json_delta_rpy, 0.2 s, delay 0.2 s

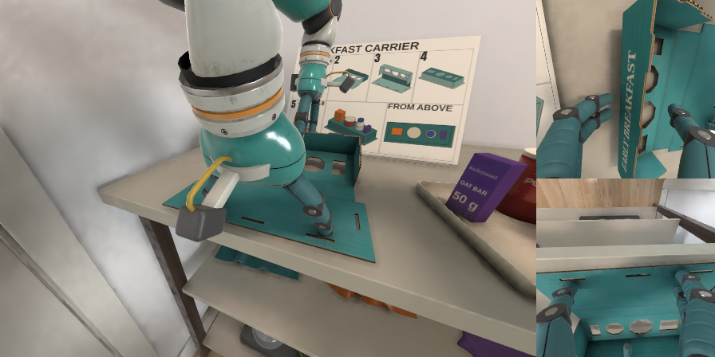R 365 96 19, 42 3 -91, 0 100 3, 126, tips 0 -76 145, 12 75 146, -12 74 147. L 592 90 54, -18 2 -98, -98 1 18, 76, tips 0 68 146, 12 -25 148, -12 -25 148. Base. Head 20 28. Camera 187 30 169, 83 30 -47, 34 -94 0

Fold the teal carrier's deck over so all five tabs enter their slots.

{"right": {"grip": 0.95, "thumb": {"thumb_x": 0.0, "thumb_y": 2.2, "thumb_z": 0.4}, "index": {"index_x": 0.0, "index_y": -1.9, "index_z": 0.3}}, "left": {"grip": 0.56, "index": {"index_x": 0.0, "index_y": 1.1, "index_z": 0.0}}}
